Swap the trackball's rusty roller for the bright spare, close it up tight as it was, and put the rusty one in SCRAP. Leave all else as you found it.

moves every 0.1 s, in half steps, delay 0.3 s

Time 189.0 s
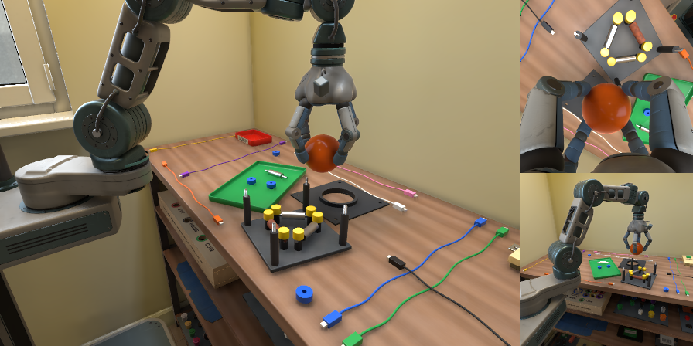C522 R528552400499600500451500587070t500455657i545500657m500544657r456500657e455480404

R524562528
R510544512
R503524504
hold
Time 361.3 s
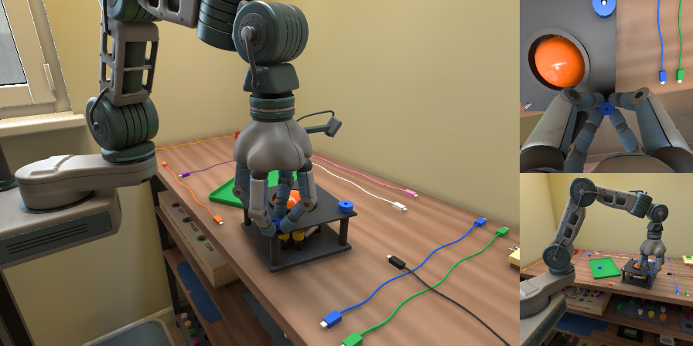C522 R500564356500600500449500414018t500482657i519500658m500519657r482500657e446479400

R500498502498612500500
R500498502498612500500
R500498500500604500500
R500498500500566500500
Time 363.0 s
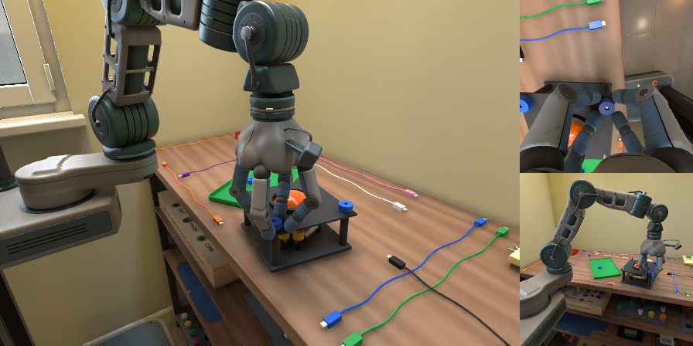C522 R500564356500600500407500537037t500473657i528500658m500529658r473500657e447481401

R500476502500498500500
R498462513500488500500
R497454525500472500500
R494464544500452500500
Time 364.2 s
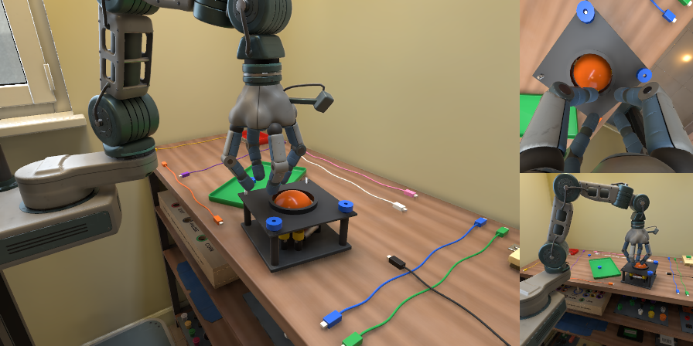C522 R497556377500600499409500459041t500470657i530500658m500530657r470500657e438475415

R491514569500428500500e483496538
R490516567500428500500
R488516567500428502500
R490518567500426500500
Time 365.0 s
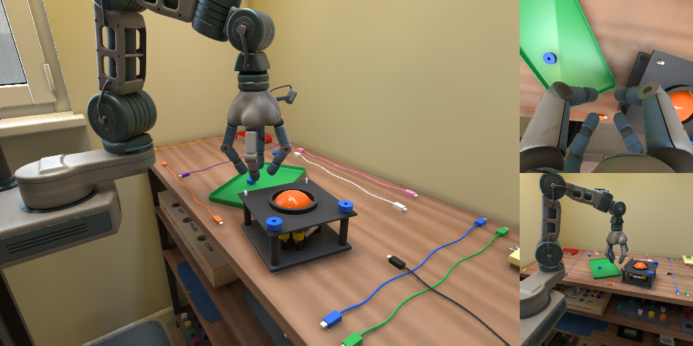C522 R493562407500600500493500400041t500470657i530500658m500530657r470500657e429473429

R490524567502426500500
R490524567500426500500
R490526567500428500500
R491526563500434500500
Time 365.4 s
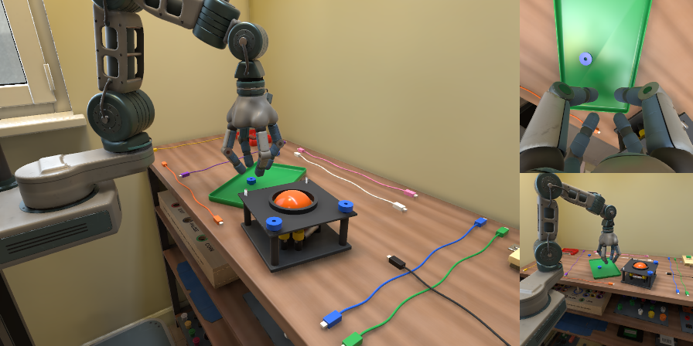C522 R491567421500600500545500411041t500470657i530500658m500530657r470500657e426472433

R492524554500444500500
R495520538502460500500
R496516521502476500500
R500510508
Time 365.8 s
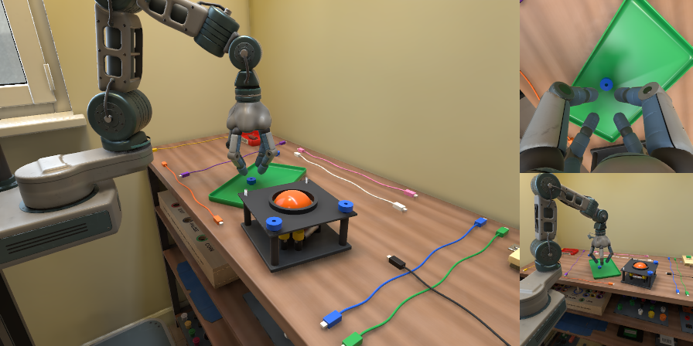C522 R489571433500600500580500440041t500470657i530500658m500530657r470500657e426472437

hold
R500500500
hold
hold
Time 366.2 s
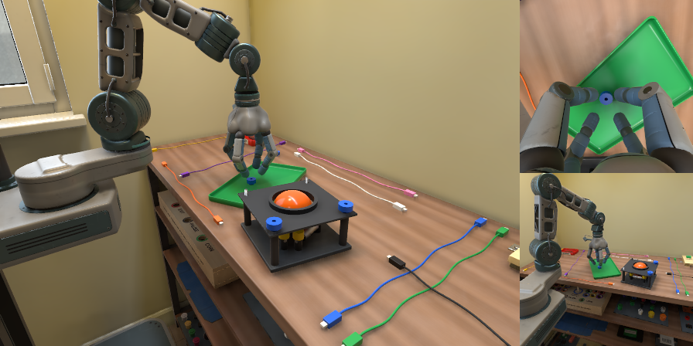C522 R488575439500600500590500457041t500470657i530500658m500530657r470500657e426472438

hold
R500506500
R500514500
R500526500
R500532498
R500528498
R500520500
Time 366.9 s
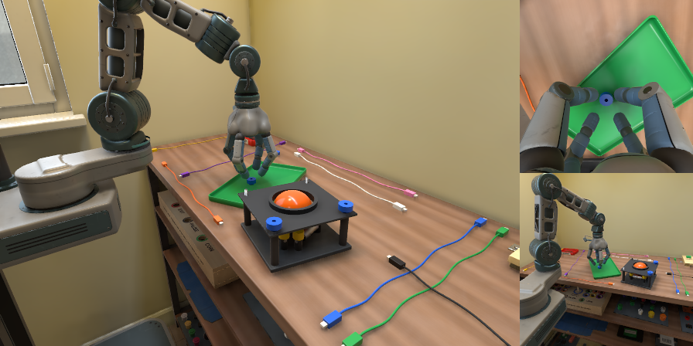C522 R488576439500600500590500457041t500470657i530500658m500530657r470500657e427473438

hold
hold
hold
Rt500504500i495500500m500495500r504500500
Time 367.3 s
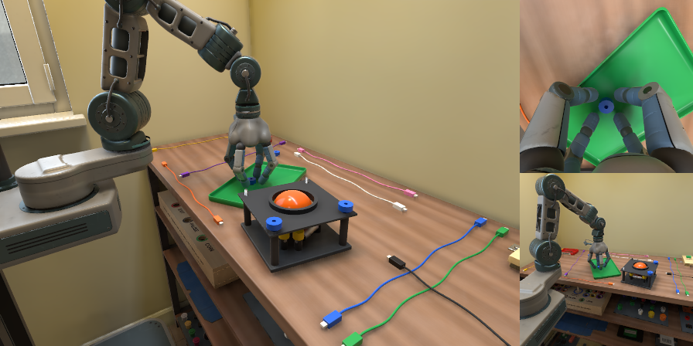C522 R488582439500600500590500457041t500470657i530500658m500530657r470500657e431474438

hold
Rt500504500i495500500m500495500r504500500
Rt500504500i495500500m500495500r504500500
Rt500504500i495500500m500495500r504500500
Rt500504500i495500500m500495500r504500500
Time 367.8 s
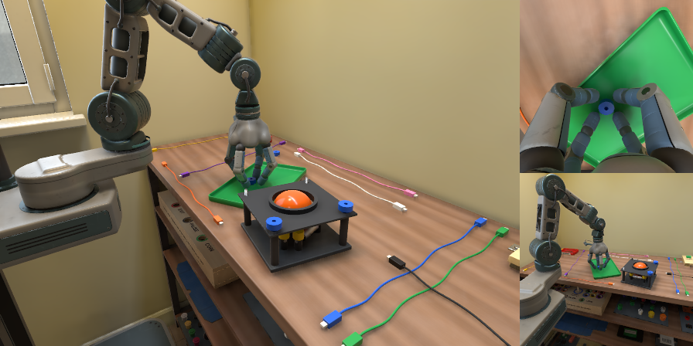C522 R488582439500600500590500457037t500472657i528500658m500528657r472500657e431474438

Rt500505500i495500500m500495500r504500500
Rt500505500i495500500m500495500r504500500
Rt500501499i498500499m500498499r501500499
Rt500504498i493500496m500493496r507500497
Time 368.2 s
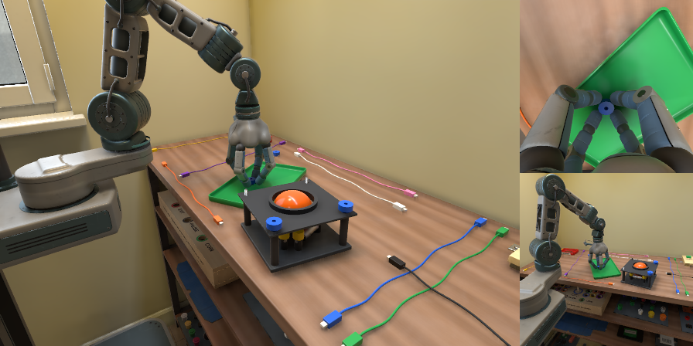C522 R488582439500600500590500457025t500477657i521500658m500521657r477500657e431474438

Rt500507496i487500493m500487493r513500494
Rt500509495i485500492m500485492r515500493
hold
R500490500
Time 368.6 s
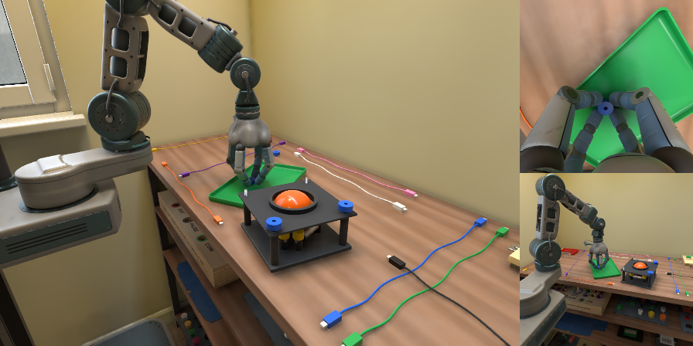C522 R488582439500600500590500457022t500479657i519500658m500520658r478500657e431474438

R502478498500494500500
R510472486500472500500
R520472474500446500500
R525474469500432502500
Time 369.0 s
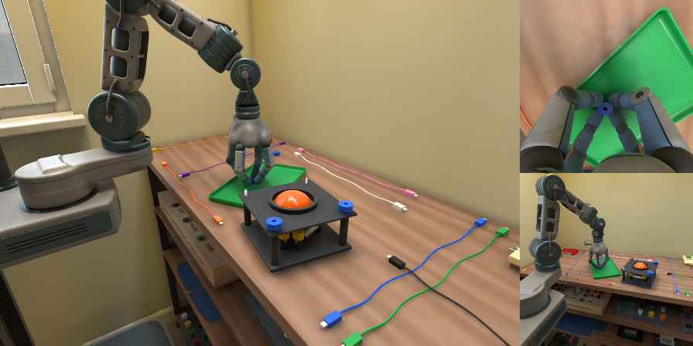C522 R488582439500600500590500457020t500480656i518500657m500518657r479500657e430473438

R526474467500426502500
R526476467500424500500
R526476467500424498500
R524476467500424500500
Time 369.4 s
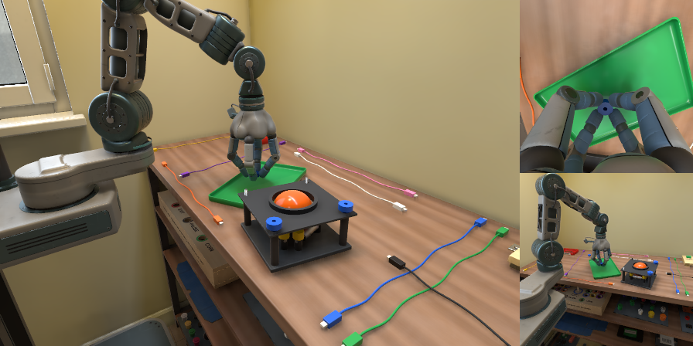C522 R492576434500600500599500488020t500480656i518500657m500518657r479500657e430473435

R526476467500426500500
R526478467500426500500
R526478467500424500500
R526478467500424500500
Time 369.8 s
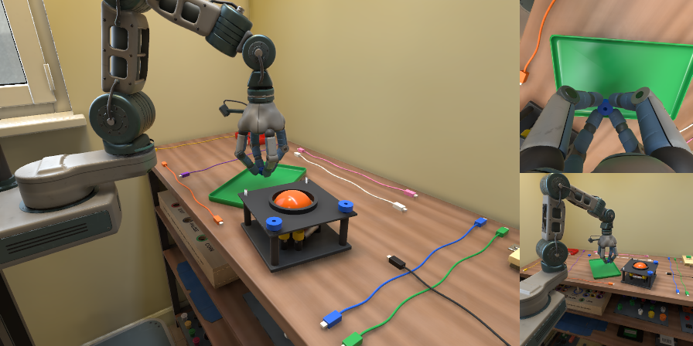C522 R497571427500600500590500543020t500480656i518500657m500518657r479500657e433473430

R524480465500424500500
R524480465500424500500t500508497i487500494r515500493
R526480467500426498500
R526482467500426498500
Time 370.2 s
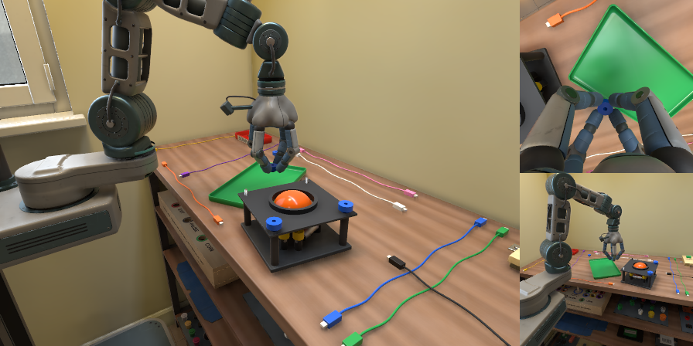C522 R503566420500600500555500584020t500480656i518500657m500518657r479500657e436473424

R526482467500424500500
R526482467500424500500
R526484467500426500500
R524486467500426500500
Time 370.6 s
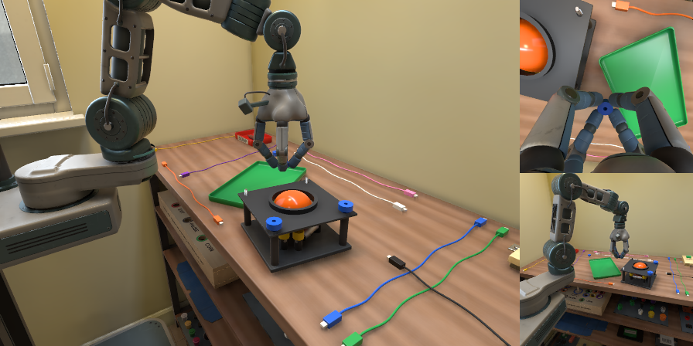C522 R508562413500600500503500600020t500480657i518500657m500518657r479500657e440474418

R526488467500424500500
R524494467500426500500m499487493r515499492
R523500469500432498500
R516506477500450498500
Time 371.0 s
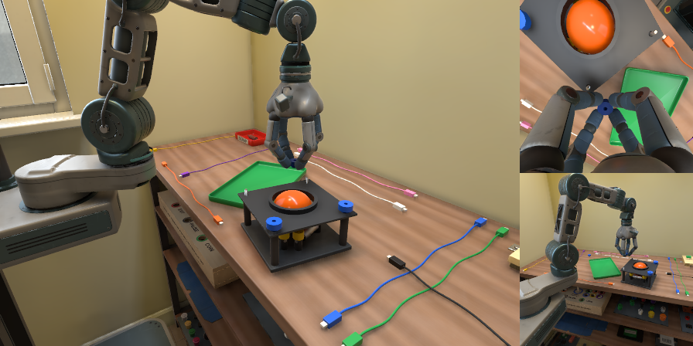C522 R513558406500600500450500587020t500480657i518500657m500518657r480500657e444475412

R510512486500470500500i486499493m499487494r515499493
hold
hold
hold
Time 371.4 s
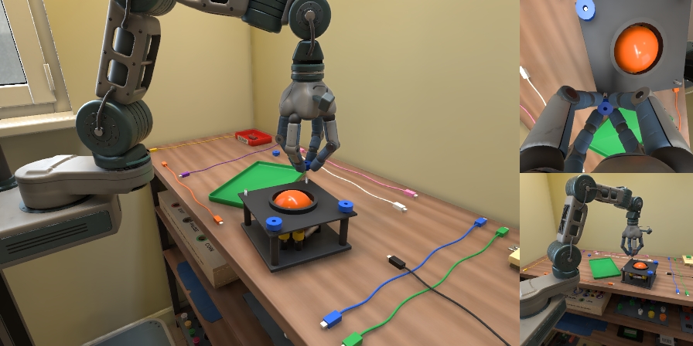C522 R518558400500600500418500557020t500479657i518500657m500518656r480500657e448476407

R498506500
R498512498
R498516498
R500516498
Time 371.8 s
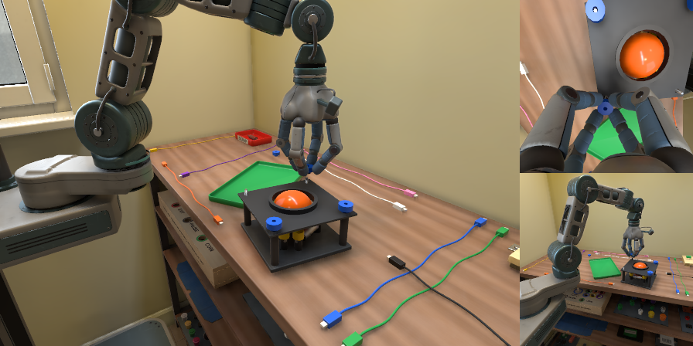C522 R518559399500600500413500549020t500479657i518500657m500518657r480500657e449477406

R500516500
R500514500
hold
hold
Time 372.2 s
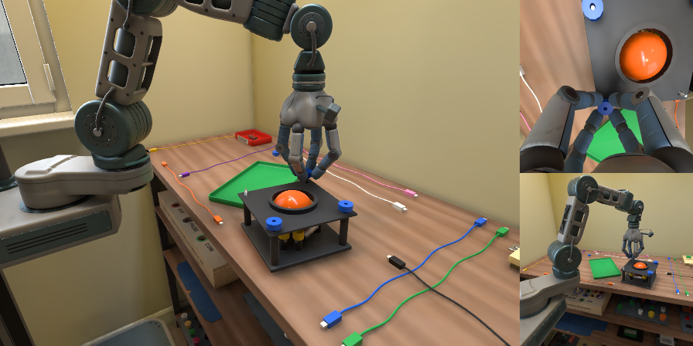C522 R518562399500600500413500550020t500479657i518500657m500518657r480500657e449477406

R500504500500544500500t500510496i485499493m499486493r516499492
R500504500500592500500t500510495i484499492m499484492r518499491
R500504500500614500500i484499491m499484492r518499490
R502504500500616500500i484499491m499484492r518499490e504504522
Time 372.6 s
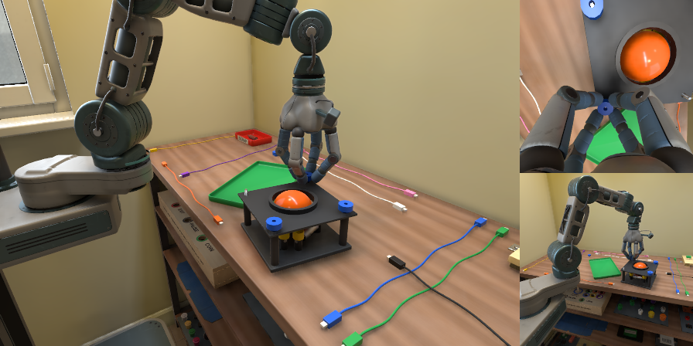C522 R518563399500600500413500550020t500480657i518500657m500518657r480500657e450477406

R502504500500616500500i484499492m499484492r518499491
R502502500500616500500i484499492m499484492r518499491
R502502500500616500500i484499492m499484492r518499491
R502504500500616500500i484499492m499484492r518499491
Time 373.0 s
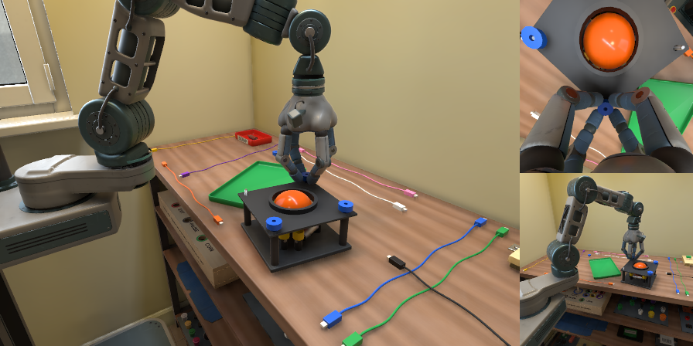C522 R518564399500600500468500595019t500480656i518500657m500518657r480500657e450477409

R502504500500614500500i484499492m499484492r518499491
R502502500500614502500i484499492m499484492r518499491
R500502500500616502500i484499492m499484492r518499491
R500504498500616500500i484499492m499484492r518499491
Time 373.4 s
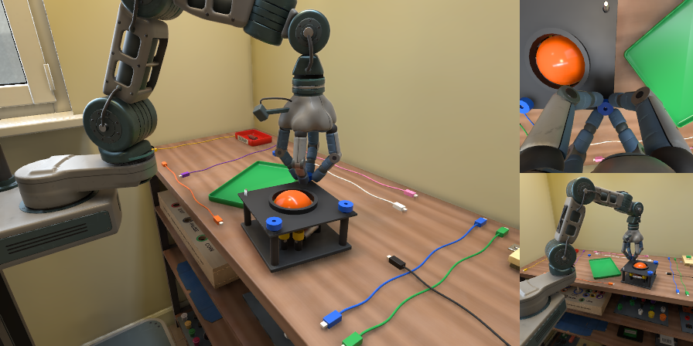C522 R518564399501600500549500587019t500480656i518500657m500518657r480500656e450478412

R500502498500616500500i484499492m499484492r518499491
R500502500500616500500i484499492m499484492r518499491
R498504500500616500500i484499492m499484492r518499491
R498502500500616500500i484499492m499484492r518499491
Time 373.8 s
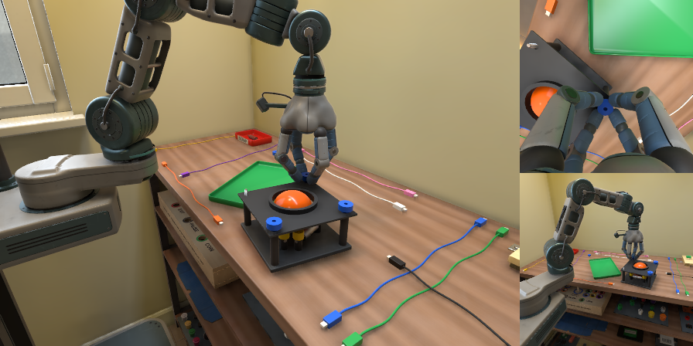C522 R519564399500600500597500523019t500480656i518500657m500518657r480500656e451479415

R498502500500616502500i484498492m499484492r518499491
R498504500500616502500i484498492m499484492r518499491
R498504500500616500500i484498492m499484492r518498491
R498502502500614500500i484498492m499484492r518498491
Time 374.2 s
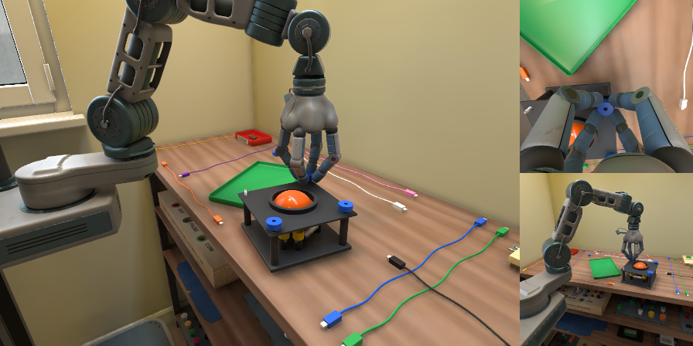C522 R519564399501600500583499444019t500480656i518500657m500518657r480500657e451480417

R498502502500614500500i484498492m499484492r518498491
R498504502500616500500i484498492m499484492r518498491
R498502502500616500500i484498492m499484492r518498491
R498502502500614500500i484498492m499484492r518498491
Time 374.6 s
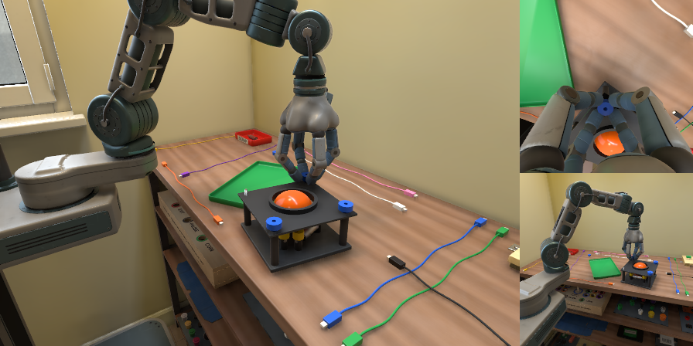C522 R519564399500600500514500401019t500480656i518500657m500518657r480500657e452481418

R499504504500614500500i484498492m499484492r518498491
R501502504500608500500i484498492m499484492r518498491
R501502504500570500500i484498492m499484492r518498491
Ri484498492m499484492r518498491
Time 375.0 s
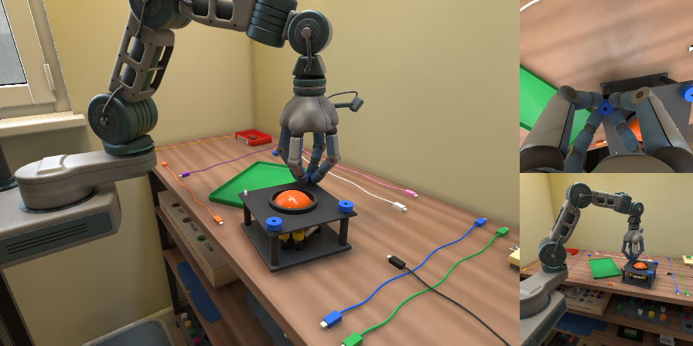C522 R519564399500600500436500423019t500480656i518500657m500518657r480500657e452482420

Ri484498492m499484492r518498491
Ri484498492m499484492r518498491
Rt500507497i488499494m499488494r514499493
Rt500502499i496500498m500496498r505500498
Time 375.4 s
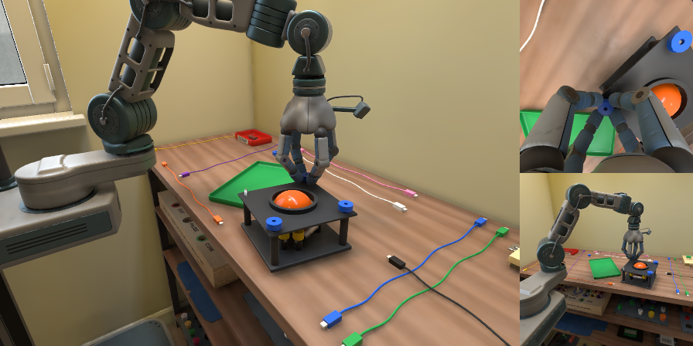C522 R518564399500600500406500465019t500480656i518500657m500518657r480500656e452482421

R501504504500492500500t500499500i501500500m500501500r499500500
R501502504500456500500t500497500i503500500m500503500r497500500
R501502504500416500500t500497500r497500500
R500502502502394500500t500498500r498500500
R500500500502390500500t500501500
R500498500500392500500t500501500
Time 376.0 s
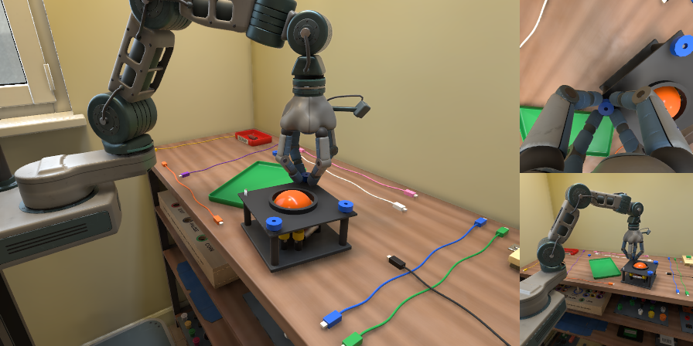C522 R518564399500600500412500453023t500478656i521500657m500521657r478500657e452482421

R500498500500392500500
R500500500500392500500
R500500498500390500500
R500500500500390500500
